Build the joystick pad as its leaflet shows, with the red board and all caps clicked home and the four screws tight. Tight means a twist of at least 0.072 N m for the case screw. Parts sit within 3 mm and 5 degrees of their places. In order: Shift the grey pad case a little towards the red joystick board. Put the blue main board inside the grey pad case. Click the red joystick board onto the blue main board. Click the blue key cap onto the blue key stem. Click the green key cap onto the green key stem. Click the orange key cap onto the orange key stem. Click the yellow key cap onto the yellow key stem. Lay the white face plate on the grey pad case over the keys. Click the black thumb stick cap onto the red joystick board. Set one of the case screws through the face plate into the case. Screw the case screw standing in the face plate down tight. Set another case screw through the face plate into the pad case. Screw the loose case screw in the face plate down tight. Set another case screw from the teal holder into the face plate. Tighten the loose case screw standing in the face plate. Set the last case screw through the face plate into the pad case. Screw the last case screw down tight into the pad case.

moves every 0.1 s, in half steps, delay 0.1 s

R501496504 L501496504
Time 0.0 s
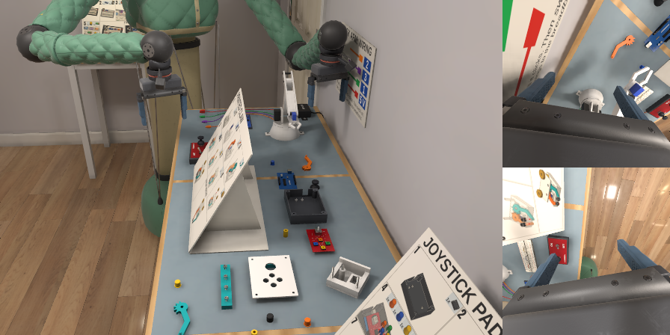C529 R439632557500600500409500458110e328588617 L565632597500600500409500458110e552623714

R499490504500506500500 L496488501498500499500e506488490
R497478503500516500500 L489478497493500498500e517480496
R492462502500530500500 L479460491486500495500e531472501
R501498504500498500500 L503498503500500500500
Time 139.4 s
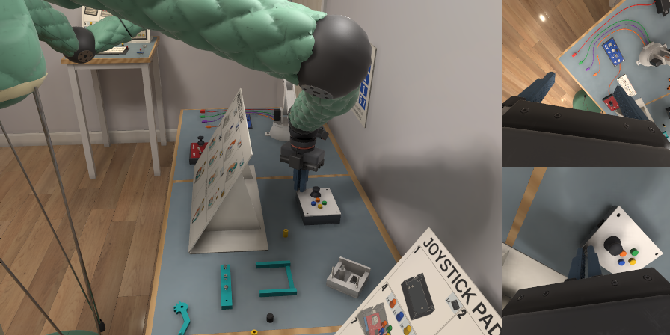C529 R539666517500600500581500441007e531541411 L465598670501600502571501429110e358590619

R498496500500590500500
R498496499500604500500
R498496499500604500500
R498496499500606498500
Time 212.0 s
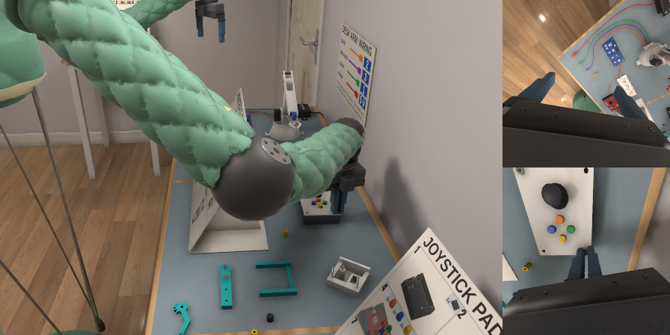C529 R561666492500600500596500528008e504577383 L465598670501600502571501429110e358590619

hold
hold
hold
hold
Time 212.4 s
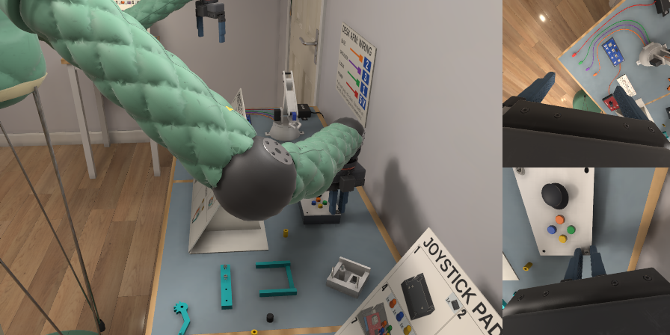C529 R560667492500600500596500528015e504577383 L465598670501600502571501429110e358590619

hold
R498496499
hold
hold
R498480500501500498507
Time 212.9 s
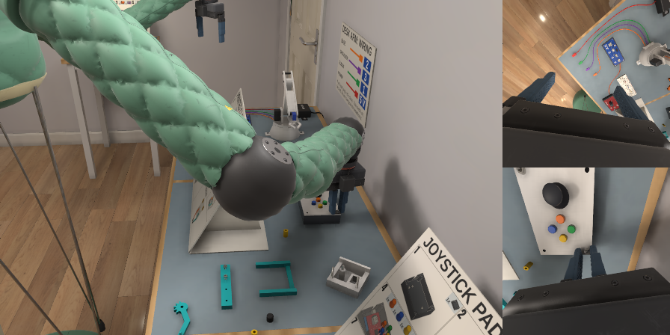C529 R560666492500600500596500528015e504576383 L465598670501600502571501429110e358590619

R495462497501498498500
R489448488500484500500
R480446478500466500500
R476458469500450500500
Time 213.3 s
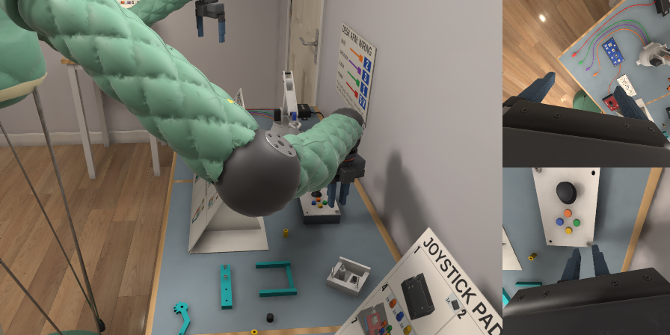C529 R558657489501600500592499540022e505570377 L465598670501600502571501429110e358590619

R470476462500440500500
R468486461500438500500
R467490459500436500500
R469494458500436500500
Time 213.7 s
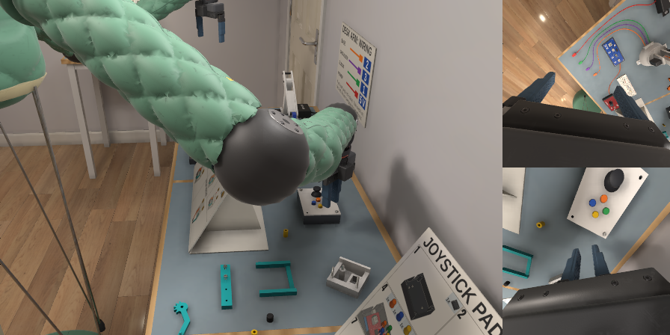C529 R552654481501600500563499578022e506559368 L465598670501600502571501429110e358590619

R470496460500436500500
R468494461500436500500
R467496459500436500500
R467496459500438500500
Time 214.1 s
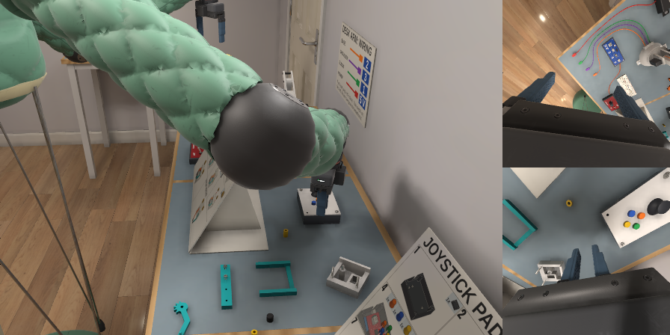C529 R546654472501600501518499598022e506548361 L465598670501600501571501429110e358590619

R467496459500438500500
R464498455498436500500
R466498453498436500500
R466496453500438500500
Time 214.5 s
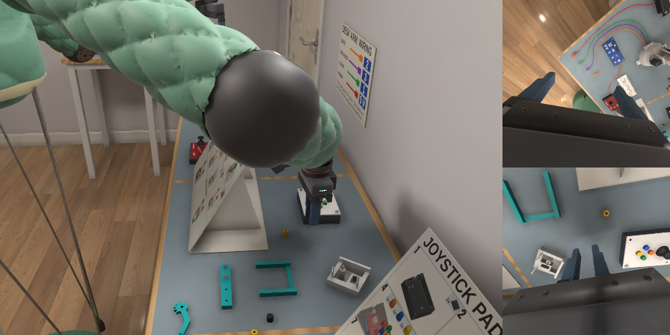C529 R539654462501600500470500595022e505538355 L465598670501600501571501429110e358590619

R463496451500438500500
R463496449500436500500
R460498448500436500500
R459498444500436500500
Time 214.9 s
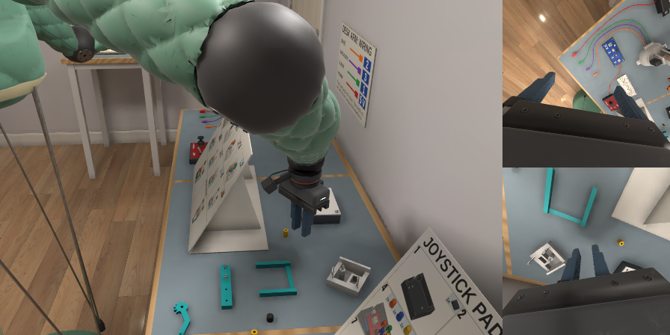C529 R530654449501600500424500565022e504525350 L465598670501600501571501429110e358590619

R459498442500438500500
R456496439500438500500
R453496433500436500500
R452496438500436500500
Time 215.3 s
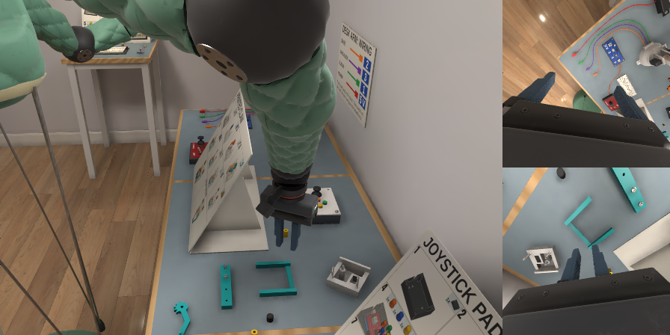C529 R520654435501600501403500522022e504511347 L465598670501600502571501429110e358590619

R451498442500436500500
R452498454500436500500
R450498465498438500500
R452498479498438500500
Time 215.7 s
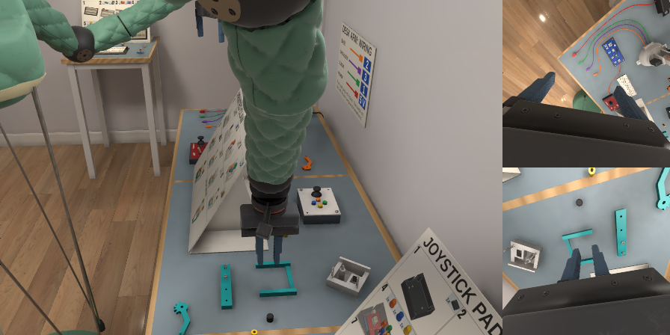C529 R511654427500600500402500480022e503502346 L465598670501600502571501429110e358590619

R451498492500438500500
R452496506500438498500
R450498516500436498500
R449500527500436500500
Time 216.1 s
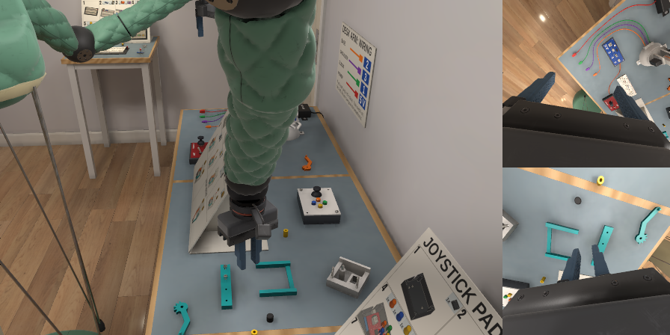C529 R501654428501600500423501436022e503502346 L465598670501600502571501429110e358590619

R450504533500438500500
R454516532500444500500
R463528526500454500500
R477536514500472500500
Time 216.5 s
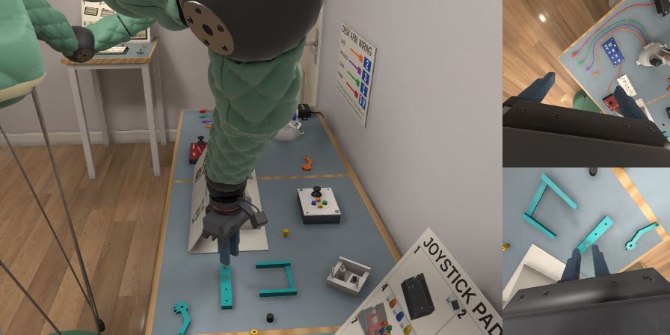C529 R492658434500600501456501410022e503513346 L465598670501600501571501429110e358590619

R489536505
R496526501
R498512500
R498504499
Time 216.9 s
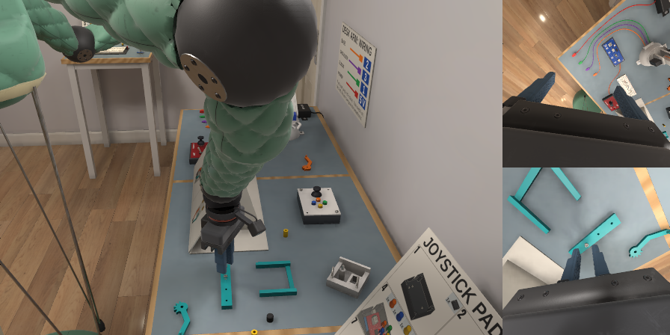C529 R491664435500600501461501408022e502520346 L465598670501600502571501429110e358590619

hold
hold
R498496500
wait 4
R496508499
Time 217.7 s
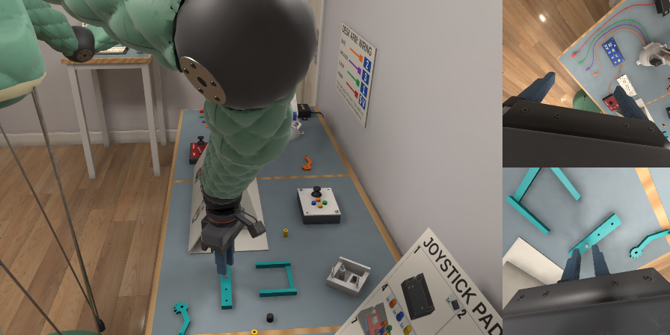C529 R491665435500600501460501408022e502520346 L465598670501600502571501429110e358590619

R498518499498500500500
R498520499
R498518500
R498512500
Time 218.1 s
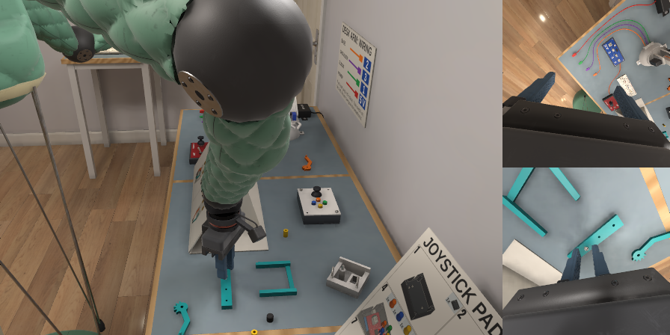C529 R491669435500600500460500408022e501525346 L465598670501600502571501429110e358590619

R498506499
hold
hold
hold
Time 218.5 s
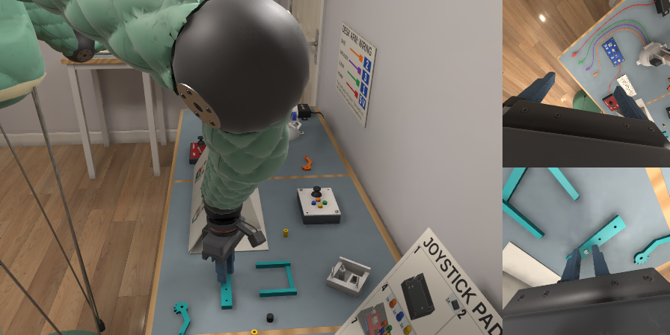C529 R491670435500600500460500408022e501526346 L465598670501600502571501429110e358590619

R498498500500500500478
hold
hold
hold
hold
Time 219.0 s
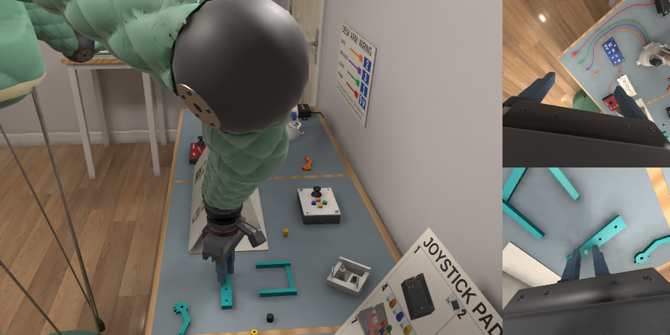C529 R491671435500600500460500408022e501526346 L465598670501600502571501429110e358590619

hold
hold
hold
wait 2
R498480499
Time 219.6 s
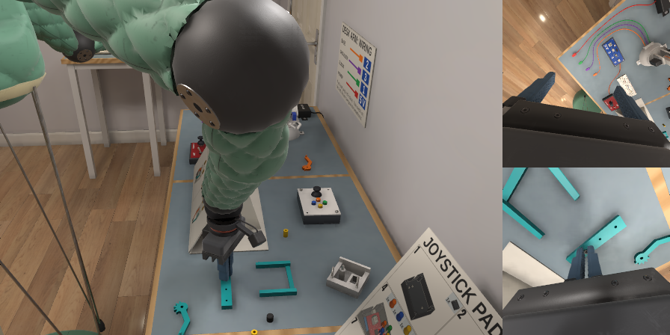C529 R491670435500600500460500408007e501526346 L465598670501600502571501429110e358590619

R498462499
R498438500
R505422503500494500500
R532424506500478500500
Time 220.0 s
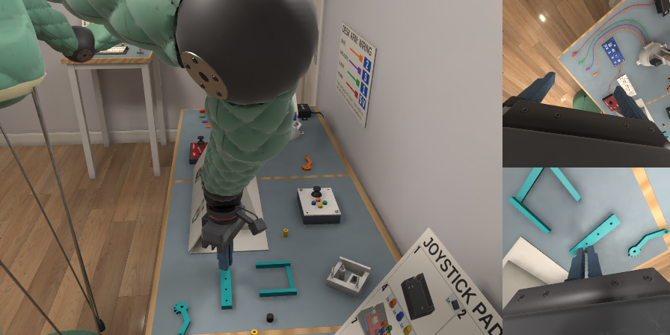C529 R493656435500600500465500406007e502514346 L465598670501600502571501429110e358590619

R562440509500462500500
R584464514500452500500
R594486520500444500500
R596496532500440500500
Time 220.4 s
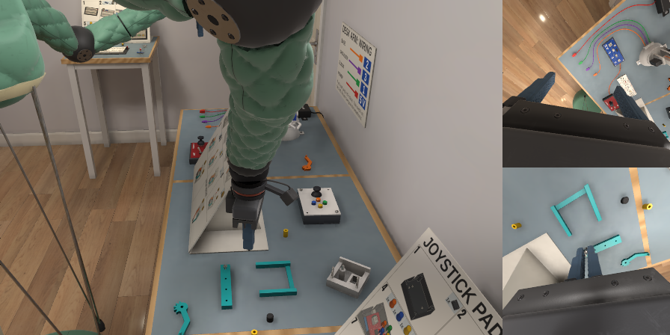C529 R510650439500600500497500400007e504508347 L465598670501600501571501429110e359590619

R586498540500440498500
R578496557500440498500
R569494571500442498500
R556496583500446498500e511602536
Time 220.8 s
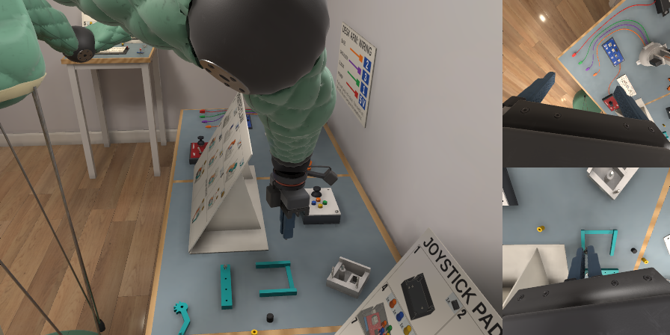C529 R528650450500600500540500409007e504522349 L465598670501600502571501429110e358590619

R545496592500450498500
R537496598500456498500
R528498598500460500500
R522500598502464500500
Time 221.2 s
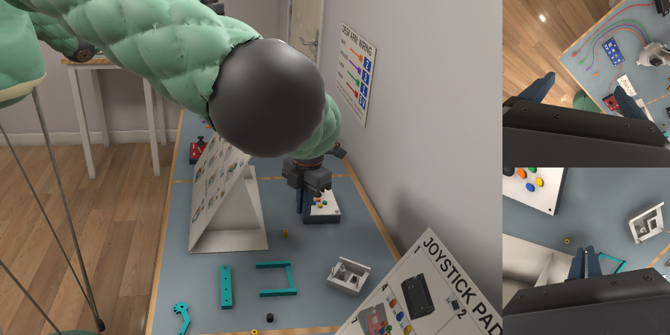C529 R537650471499600499569500428007e507543360 L465598670501600502571501429110e358590619

R518506597501466498500
R513518579500472498500
R511530559500478498500
R504534532
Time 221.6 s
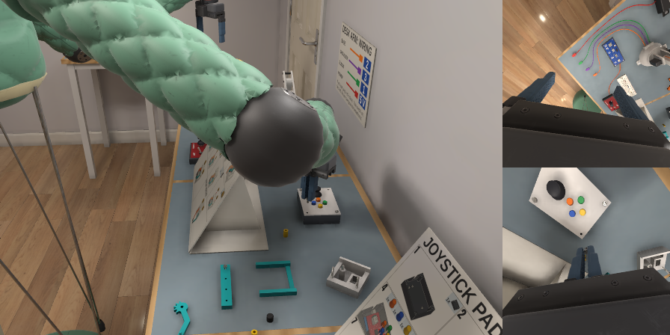C529 R541655489500600500583500445007e510558373 L465598670501600502571501429110e358590619

R500530508
R498522499
R496512499
hold
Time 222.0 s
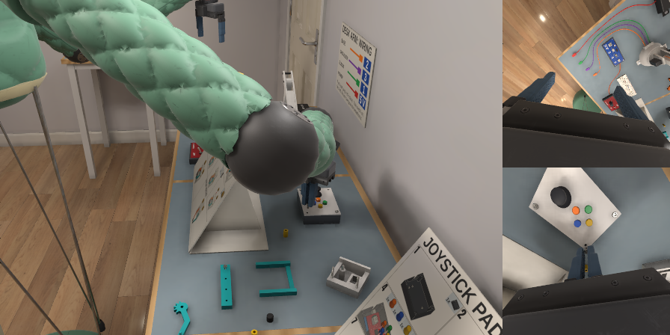C529 R541661490500600500584500446007e509561376 L465598670501600502571501429110e358590619

R498498500500498500500
hold
R498496499500500500500
hold
hold
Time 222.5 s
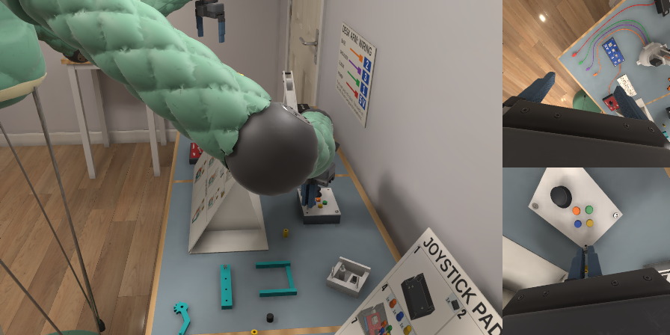C529 R541661490500600500584500446007e509561376 L465598670501600501571501429110e358590619

hold
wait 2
Re505504513
Re515490517
Re521480519
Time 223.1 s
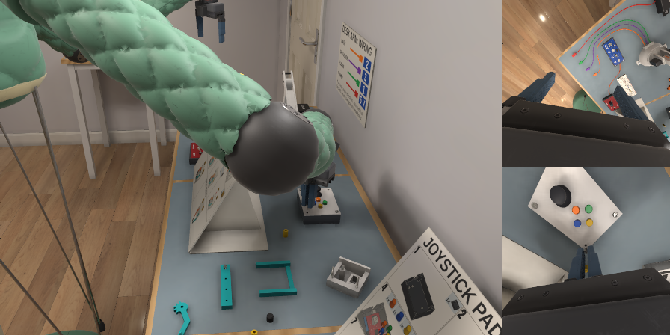C529 R541661490500600500584500446007e510559376 L465598670501600502571501429110e358590619

Re521478519
Re521480519
Re519482520
Re520480522
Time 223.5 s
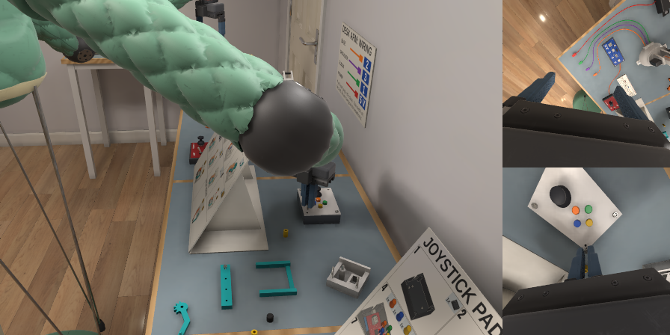C529 R541661490500600500584500446007e515553378 L465598670501600502571501429110e358590619

Re520480522
Re518484522
Re518482522
Re518482524
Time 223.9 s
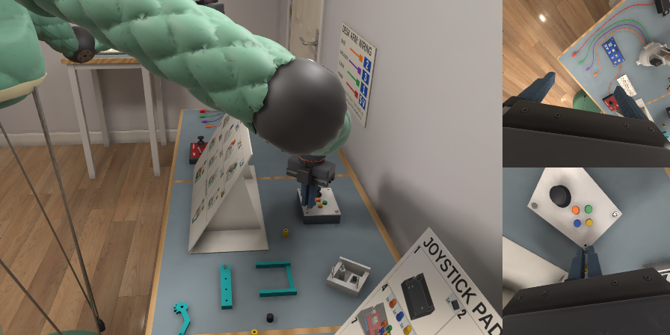C529 R541661490500600500584500446007e518546380 L465598670501600502571501429110e358590619

Re518482522
Re516486523
Re516484525
Re517484527
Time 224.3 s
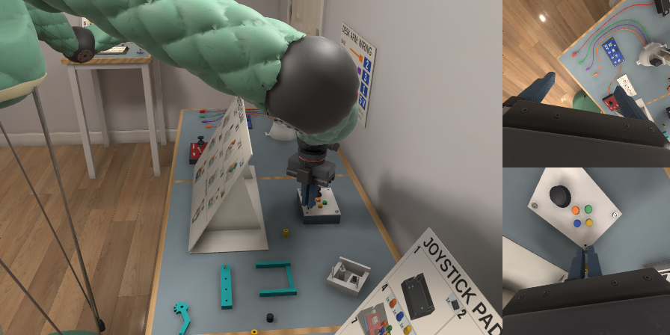C529 R541661490500600500584500446007e521541383 L465598670501600502571501429110e358590619

Re517482527
Re517484527
Re517482527
R496496499e514486525
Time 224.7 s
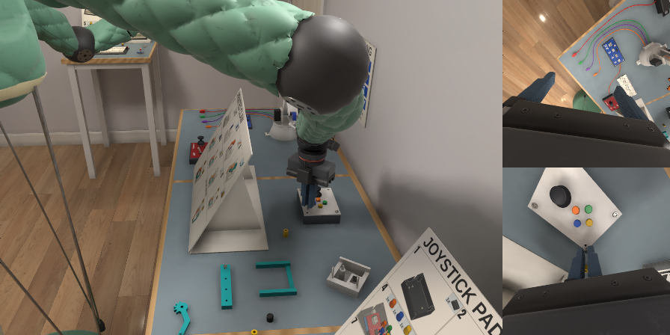C529 R541661490500600500584500446007e524535385 L465598670501600502571501429110e358590619

Re515484529
Re516484531
Re518478533
Re516482531
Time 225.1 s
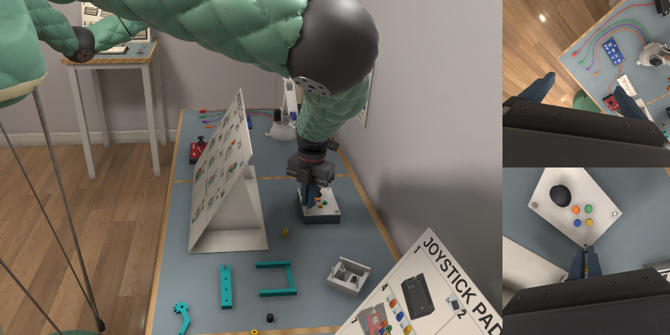C529 R541661490500600500584500446007e527530389 L465598670501600502571501429110e358590619

Re516480533
Re517478537
Re514484534
Re514482534
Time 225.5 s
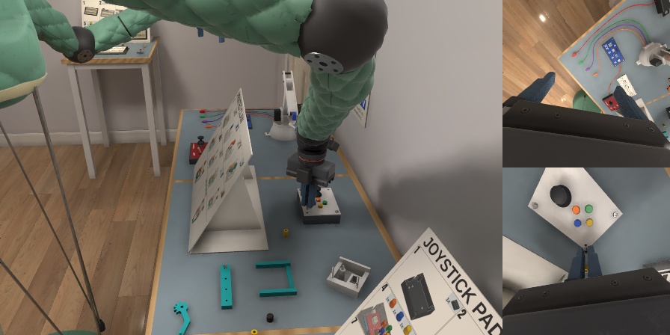C529 R541661490500600500584500446007e529524393 L465598670501600502571501429110e358590619

hold
hold
hold
hold
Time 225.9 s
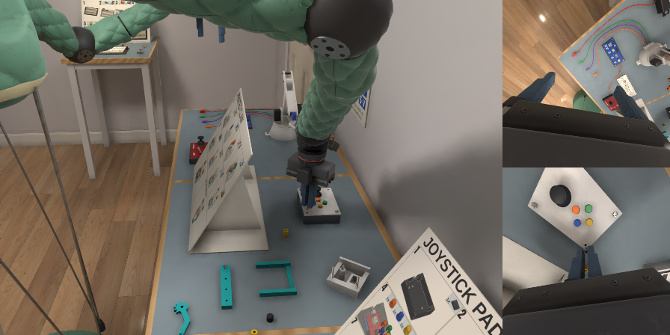C529 R541661490500600500584500446007e530522394 L465598670501600502571501429110e358590619

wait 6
R498496500
hold
hold
hold
hold
hold
R496504501
R496510501
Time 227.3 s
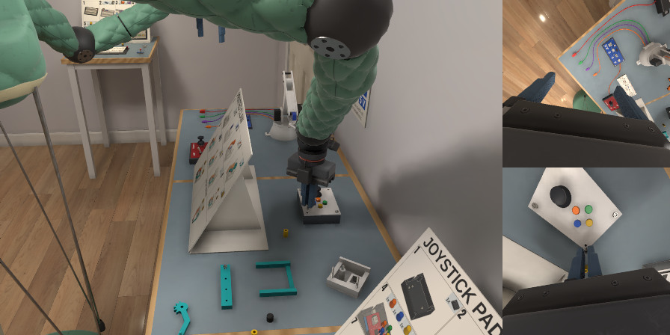C529 R541661491500600500584500446007e530523395 L465598670501600502571501429110e358590619

R496508501
R496504499
R496504499
R498504499
